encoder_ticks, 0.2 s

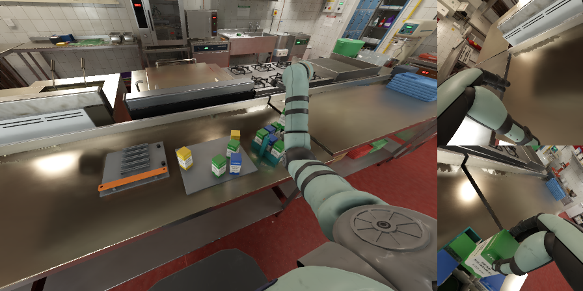R joints 51 34 27 78 30 -134 84, 527 -560 221, 0 0 -100, 31 -95 0, 39, tips 13 19 106, 19 70 107, 3 70 108. L joints 130 113 -113 111 -133 95 -148, 420 503 335, 0 0 -100, -77 -64 0, 81, tips 13 10 103, 18 -89 104, 3 -90 105. Torso joints 296. Base. Head -22 41. Camera 109 -31 568, 65 -28 -71, -37 -93 3
2628,2434,2355,2930,2386,526,3005,39,13,19,106,19,70,107,3,70,108,3528,3331,767,3306,539,3128,367,81,13,10,103,18,-89,104,3,-90,105,296,0,0,2048,1798,2515

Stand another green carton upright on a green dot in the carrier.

2621,2451,2355,2904,2372,549,3014,24,13,32,103,19,65,107,3,64,108,3528,3331,767,3306,539,3128,367,81,13,10,103,18,-89,104,3,-90,105,296,0,0,2048,1800,2515
